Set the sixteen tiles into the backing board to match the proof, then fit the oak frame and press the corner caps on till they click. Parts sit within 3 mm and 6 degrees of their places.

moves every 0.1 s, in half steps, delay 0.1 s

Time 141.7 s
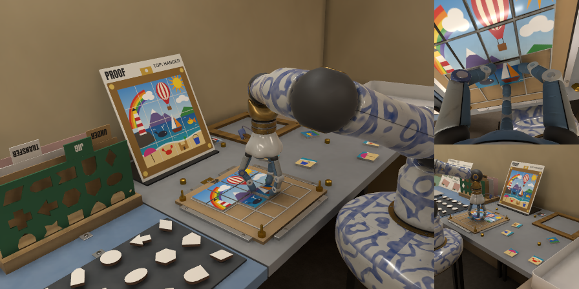C522 R521616467500600500600500504045t500471647i528516647m473516647e534539388

hold
hold
R500500500
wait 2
Rt500507498i491495497m509494497
Rt500502499i496497498m504497498
Rt500496499i501500499m499500499
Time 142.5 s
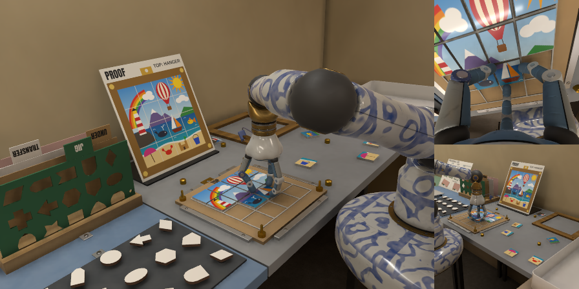C522 R521617467500600500600500504045t500471647i528516647m473516647e534539388

Rt500494500i503501500m497501500
Rt500494500i503502500m496502500
hold
Rt500498500
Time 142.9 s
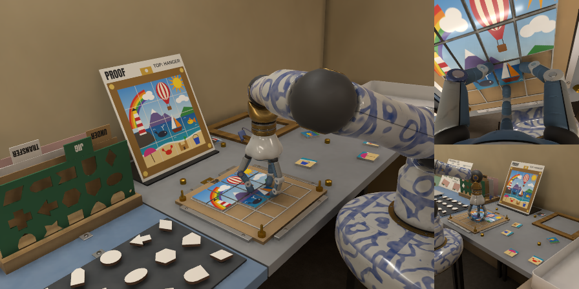C522 R521617467500600500600500504053t500465646i530517646m470517647e534539388

R500498500
R500496500t500496500i503502500m497502500
R500492500
R505484509
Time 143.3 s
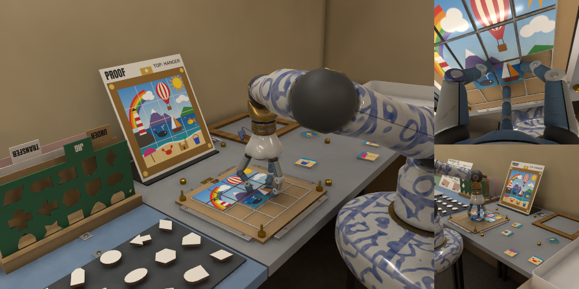C522 R521616467499600500600501504058t500463647i532518647m468519647e534539388

R513472522500502500500
R525470551500506500500e485490542
R541480586501510498500e472494575
R551490609501514498500e467494603
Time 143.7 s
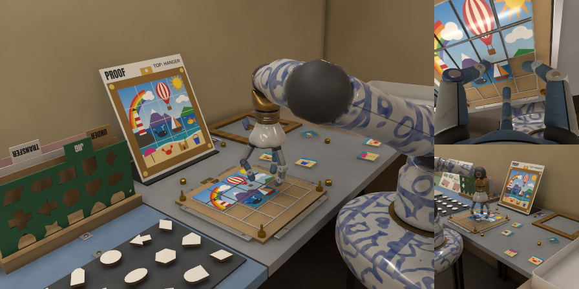C522 R525611475500600500600500501062t500461647i533519647m466520647e533537393

R557496616500516500500e471496615
R559500616500518500500e479500621
R558500618500518500500e487504622
R558500618502520501500e496510621
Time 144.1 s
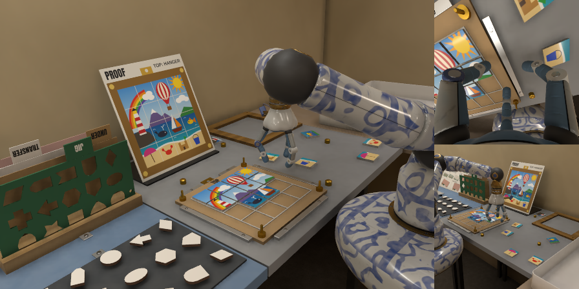C522 R537610500500600499599500489062t500461647i534519647m466520647e527536417

R558500618502520501500e505514621
R558500618503520499500e516516621
R558500618503520499500e526518618
R558500618502520501500e535520617
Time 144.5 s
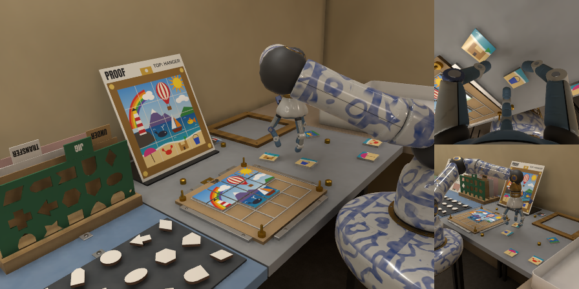C522 R550610525500600499597499474062t500461647i534519647m466520647e529538444

R556500617502520501500e544524615
R556502617504520501500e555524610
R556502617504518501500e566530609
R553502614504516501500e575532603
